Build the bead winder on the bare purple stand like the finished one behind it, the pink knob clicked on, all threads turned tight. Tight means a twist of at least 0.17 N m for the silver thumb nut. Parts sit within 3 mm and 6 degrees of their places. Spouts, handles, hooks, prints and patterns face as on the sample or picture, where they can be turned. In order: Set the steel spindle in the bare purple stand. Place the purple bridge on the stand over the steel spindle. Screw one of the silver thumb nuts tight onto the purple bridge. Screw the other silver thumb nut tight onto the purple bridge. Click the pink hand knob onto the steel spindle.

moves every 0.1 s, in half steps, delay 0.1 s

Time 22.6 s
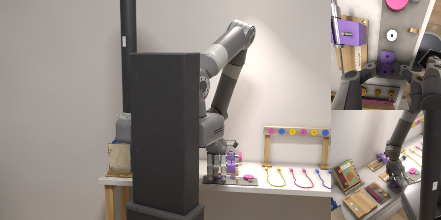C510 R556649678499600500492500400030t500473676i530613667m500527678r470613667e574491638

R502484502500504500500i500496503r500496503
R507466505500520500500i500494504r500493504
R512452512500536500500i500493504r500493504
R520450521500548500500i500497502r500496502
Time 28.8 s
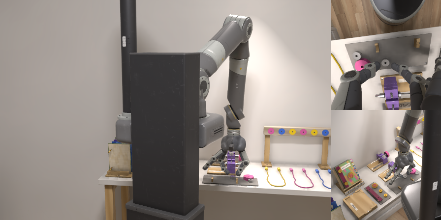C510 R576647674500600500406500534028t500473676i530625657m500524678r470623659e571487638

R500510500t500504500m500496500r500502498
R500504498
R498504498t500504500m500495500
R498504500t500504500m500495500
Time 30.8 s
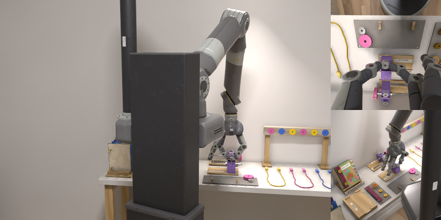C510 R577631692504600500402504518018t500477675i530598675m500518677r470600674e567481636

R500510502i500498501r500497501
Rr500497501
hold
hold
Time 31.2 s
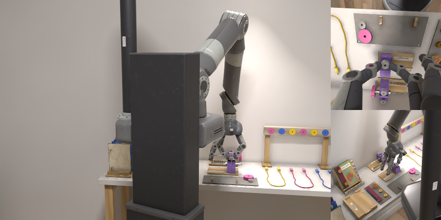C510 R577632692505600500401505516018t500477675i530595676m500518677r470595676e567482637

hold
R500502500
R500504502
R498506502498502502500
R498508500
R500510500500500500500
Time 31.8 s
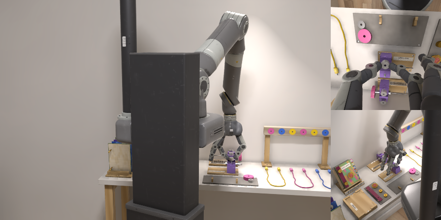C510 R577633693504600499402504517018t500477675i530595676m500518677r470595676e567483638

R500508500
R500506500
hold
hold
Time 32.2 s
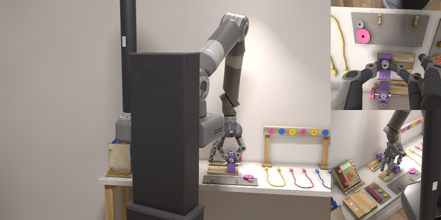C510 R577635693504600499402504517018t500477675i530595676m500518677r470595676e567484638

hold
Rt500504499m500495499
Rt500501500m500499500
Rt500498500m500502500
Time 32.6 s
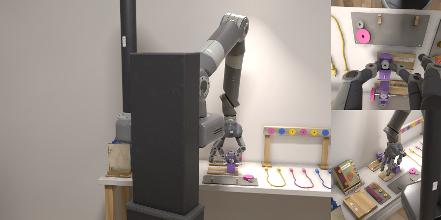C510 R577635693504600499402504517019t500476676i530595676m500518678r470595676e567484638

hold
hold
hold
R490502489500500502500
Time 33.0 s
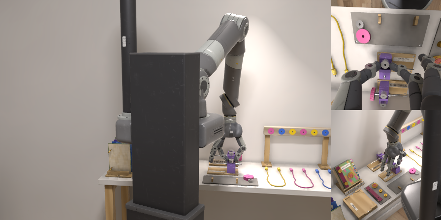C510 R577635693504600499402504517022t500475676i530595676m500520677r470595676e567484638

R473502470501500508500
R488502461501500508500
R530502471t500503499
R552502508t500503500i500509496m500502500r500509496
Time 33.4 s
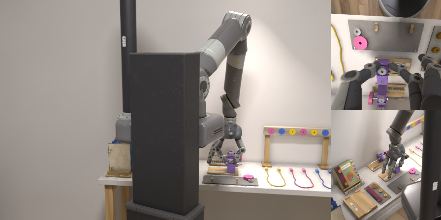C510 R579635687500600500401500517023t500474675i530595676m500520677r470595676e571482634

R539502553t500502500i500517491m500503500r500517491
R502500564t500501500i500517490r500517490
R466498556i500514491r500515490
R447502500i500508494m500492498
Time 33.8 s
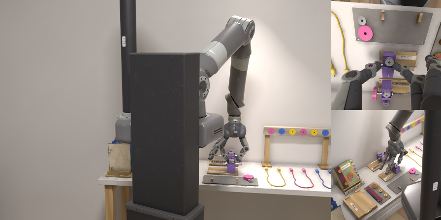C510 R578636697500600499401500517026t500475676i530612667m500524678r470612666e571487638

R461498447i500506496m500497500r500506496
R494500434m500499500
R531504453t500509498
R553500502i500501499r500501499
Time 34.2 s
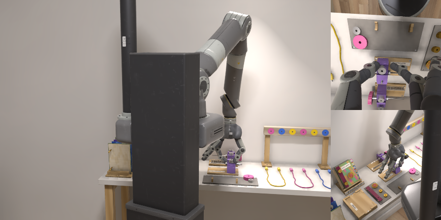C510 R577635687501600500401501517025t500474676i530619662m500522678r470619662e571483635

R538502551t500502500i500503497r500503497
R500500565t500500501i500505496r500504496
R466498552i500505496r500504497
R447502498t500499500m500493499
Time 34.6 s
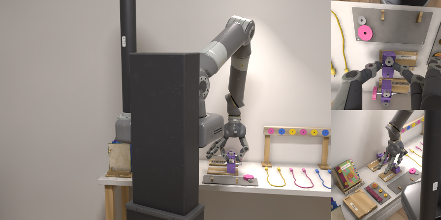C510 R577636697500600499401500517026t500475676i530620661m500524678r470622659e571487638

R461500447i500504496m500498500
R496502434i500501498m500500501
R531504451t500509498i500501499m500501500
R553500502
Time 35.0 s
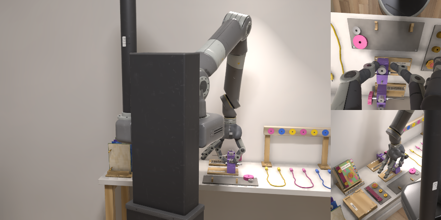C510 R577635687501600500401501517026t500473676i530623658m500523678r470623658e571483634

R538500551t500502500i500501499r500501499
R500500563i500501499
R465500550i500501499m500491498
R447502498m500493499r500502498
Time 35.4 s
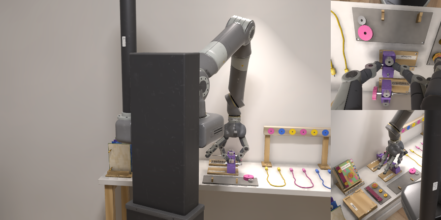C510 R577636697500600499401500517027t500474676i530624657m500524678r470622659e571487638

R461498447
R496502434t500504499m500499500
R531504451t500509498m500501500r500503497
R553500502
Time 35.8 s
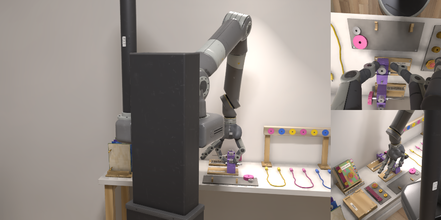C510 R577635687501600500401501517025t500474676i530624657m500522678r470622659e571483634

R539500553t500502499
R500500565t500500499
R465500550t500499500m500491498
R447502498m500493499
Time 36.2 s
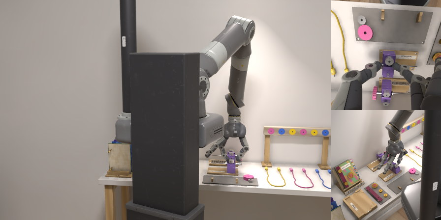C510 R576636697500600500401500517028t500473676i530624657m500524678r470622659e572487638

R461498447t500501500r500503497
R496502434t500508498i500497503m500493498r500501499
R531506451t500513497i500493506m500493497r500498502
R553502502t500503499i500501499m500502500r500504496
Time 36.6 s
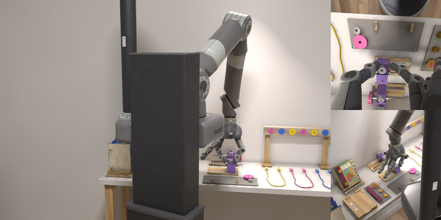C510 R577636687501600500401501517018t500476675i530622659m500518676r470621661e571483634

R538500551m500505502
R502500564t500497501m500505502r500505496
R467500560r500505496
R448504502m500494499
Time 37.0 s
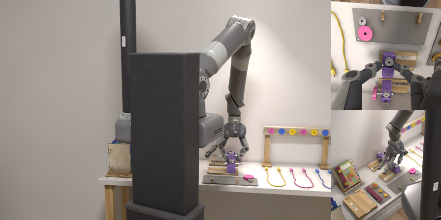C510 R577636697500600499401500517030t500472676i530625657m500525678r470625657e572487638

R461496447r500501499
R494500434
R531504453t500509498r500501499
R555502502
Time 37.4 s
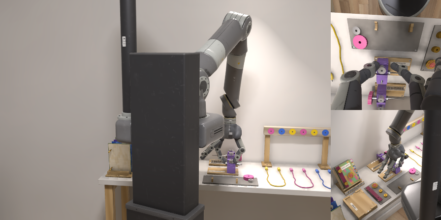C510 R577635687501600500401501517026t500473676i530625657m500523678r470624658e571483634

R540502550t500502500
R500500563
R464500552t500499500m500491498
R447502498m500492498
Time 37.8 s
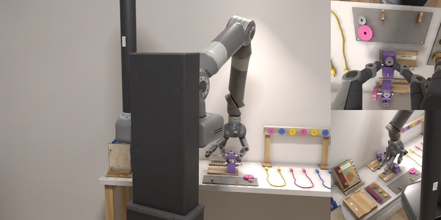C510 R577636697500600499401500517027t500474676i530625657m500524678r470623658e572488638

R461498447m500497499
R494502436t500504499m500499500
R531504453t500509498m500501500
R553500502
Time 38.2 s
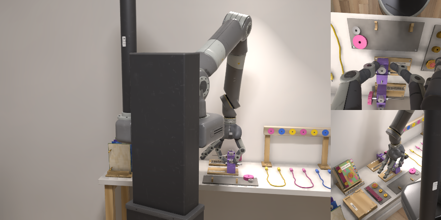C510 R577636687501600500401501517025t500474676i530625656m500522678r470623658e572483634

R538500551t500502500
R500500563
R466500552t500499500m500491498
R447502498t500499500m500493499
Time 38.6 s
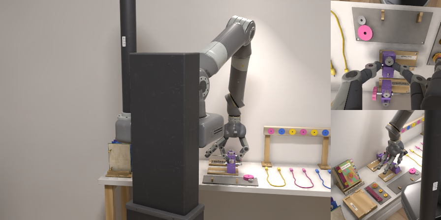C510 R577636697500600499401500517027t500474676i530625656m500524678r470623658e572488638

R461498447
R494502436m500499500
R531504453t500508498m500501500
R555500502
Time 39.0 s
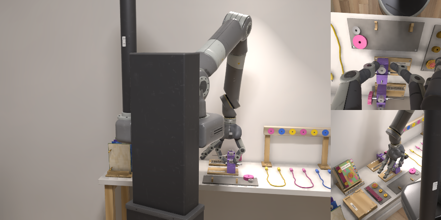C510 R577636687501600500401501517026t500473676i530625656m500522678r470623658e572483634

R538500551t500502500
R500502563
R465500550m500491498
R447502498m500493498
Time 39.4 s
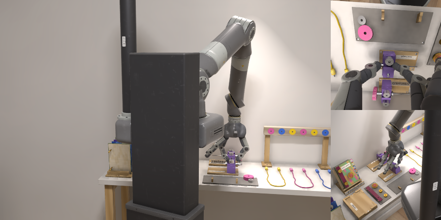C510 R577636696500600499401500517026t500474676i530625656m500524678r470623658e572488638

R462498449m500498500
R494502436m500499500
R531504453t500508498m500501501
R553500502
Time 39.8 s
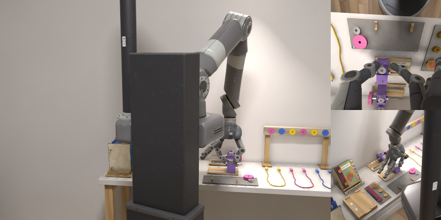C510 R577636687501600500401501517026t500474676i530625656m500522678r470623658e572483634

R538500551t500502499m500501500
R518500560
R513500543t500499500m500491498
Rm500490498
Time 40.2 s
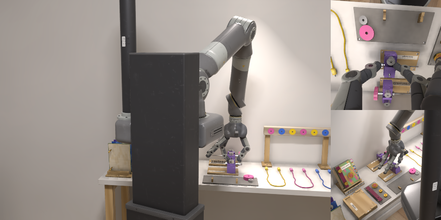C510 R581636695499600499401500517030t500475675i530625656m500529679r470623658e574488636

Rm500491498
Rm500489498
R487502506m500487497
R459500512m500487497
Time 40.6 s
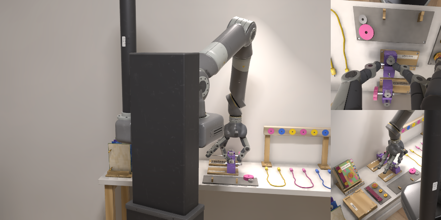C510 R580636695499600500401499517027t500475676i530625656m500524678r470623658e574488636

R448500494
R460500452
R494502434t500503500m500504502
R530506449t500507499m500506502
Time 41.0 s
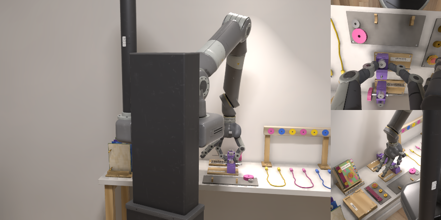C510 R574636688501600500401501517022t500471676i530625656m500516676r470623658e570483636

R553502502m500506502
R539500553t500502500m500504501
R500500565
R466500554m500492498
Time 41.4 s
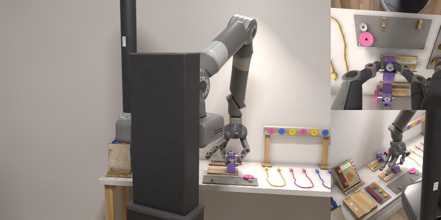C510 R580635695500600500401500517030t500475676i530625656m500528679r470623658e574487636

R447504498m500493498
R462498449
R492500436t500503499m500500501
R531504453t500508497m500501500
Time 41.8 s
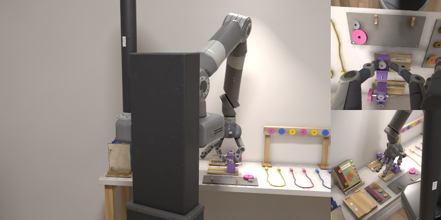C510 R574636688501600500401500517027t500471677i530625656m500522678r470623658e570483636

R553500502t500505498
R538500551t500501500
R500500563
R466500552m500491499
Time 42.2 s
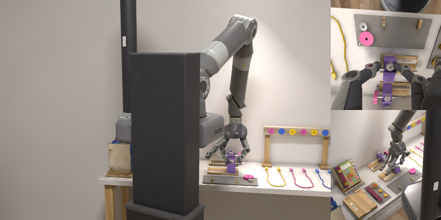C510 R580635695500600500401500517030t500475676i530625656m500528679r470623658e574487636

R447504500m500493499
R462500449
R494502436t500504499m500501500
R530504449t500508498m500501500
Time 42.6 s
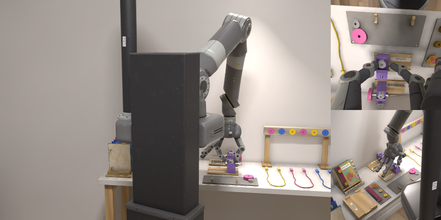C510 R574636689501600500401501517028t500471677i530625656m500522678r470623658e570483636

R553500500
R538500551t500501499
R498500565
R466498564
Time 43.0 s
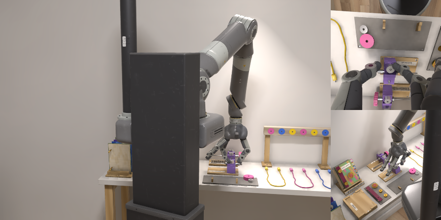C510 R580635694500600500401500516030t500475675i530625656m500529679r470623658e574487636

R450506504m500493499
R461498447m500498500
R494502434t500503500
R533506450t500507499
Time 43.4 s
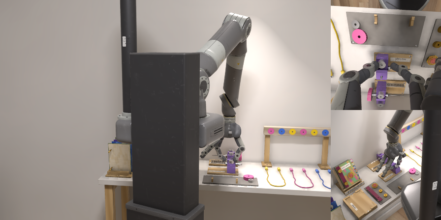C510 R574635688501600500401501517028t500472676i530625656m500523678r470623658e570483636

R555504502t500504500
R538500551t500501500
R498500563
R465498562
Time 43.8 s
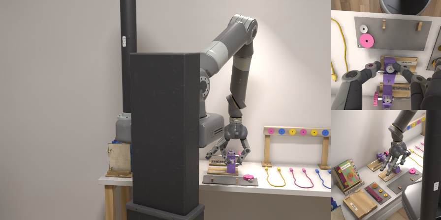C510 R580635694500600500401500516030t500475676i530625656m500529679r470623658e574487636

R460504514501502504500m500493498
R494498477504500512500
R511502470504486514500t500505499m500499500
R511504482503466508500
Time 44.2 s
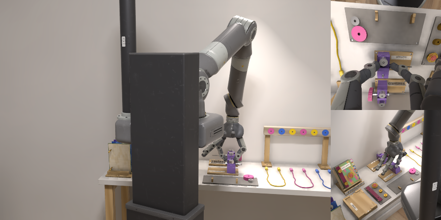C510 R577636693494600501401494513026t500474676i530625656m500522678r470623658e577488633

R501500496504454501500t500502500
R498498500504452499500t500501500
R500500500502462500500t500505500m500495500
R502502500500480500500
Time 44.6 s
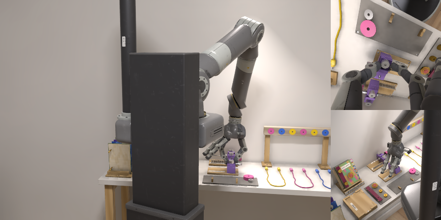C510 R578636692493600501402493479023t500476676i530625656m500522678r470623658e581489630

R500500500500492500500t500502500m500495500
Rt500505498i500499501m500491496r500501499
R500500500500502500500t500518492i500494505m500473487r500498502
R500500500500508500500t500529486i500493506m500458476r500494505
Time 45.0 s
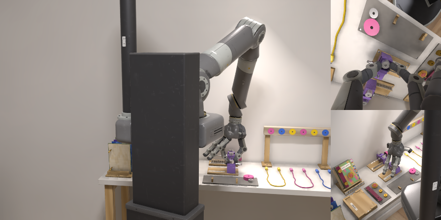C510 R578636692493600501403493476017t500478676i530624658m500518678r470623659e581490630

R500500500498524500500t500532484i500493506m500455473r500491507
R500500500498544500500i500492506m500457474r500491507
R502506500496558501500t500523489i500492506m500463478r500494504
R502508500494570501500t500520490i500492506m500463477r500498501
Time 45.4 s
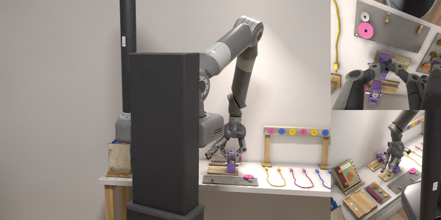C510 R577635693493600502400493506001t500488672i530614665m500512676r470609669e579488631

R502508498494576501500i500492505m500462476
R502508498494578501500t500521489i500492505m500461475r500502499
R501508496494580501500i500492505
R499508496494580501500i500492505
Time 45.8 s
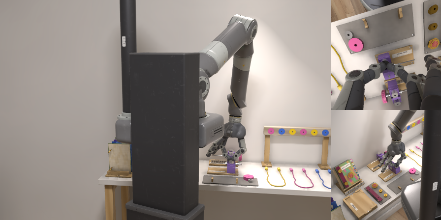C510 R578635693493600502420494559001t500488672i530605671m500512676r470606672e573486635

R499508496494576503500
R499508496494572503500
R499508496494554501500
R499510496496528501500
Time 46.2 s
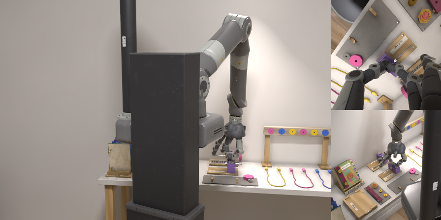C510 R578635693494600502457496590003t500487673i530599675m500512676r470607671e569484638

hold
hold
R497508496m500461475
R497506494t500515493i500507496m500471484r500505497
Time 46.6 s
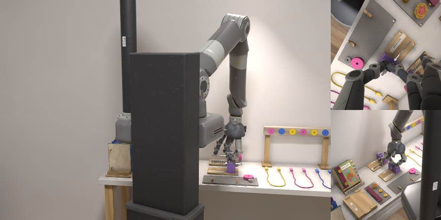C510 R578635693494600502459496591002t500487673i530599675m500512676r470607671e568484638

R497504494t500502500i500514491m500491496r500505496
R497502494t500492503i500523484m500506502r500512491
R497500496t500490503i500519486m500509502
R497498496t500487503i500513490m500511502r500510492
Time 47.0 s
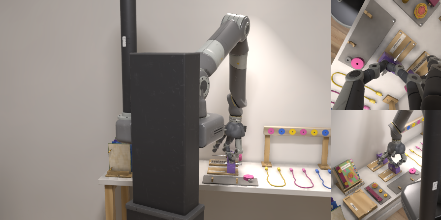C510 R578634693493600501460496592009t500484674i530619662m500516677r470618663e568484638

R500494498t500484503m500510501r500507494
R502486498500498500500t500491501m500505500
R506472489500488500500t500497500m500502500
R512464476502474498500
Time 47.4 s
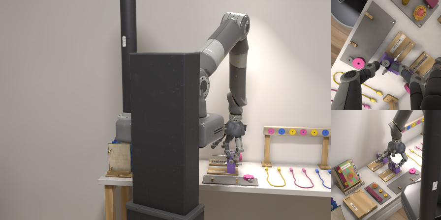C510 R578631691493600501457496590030t500471676i530625657m500524678r470624658e568481635

R523474456502458498500t500502500
R533492438501446496500
R539510429501442496500
R539520427501442496500
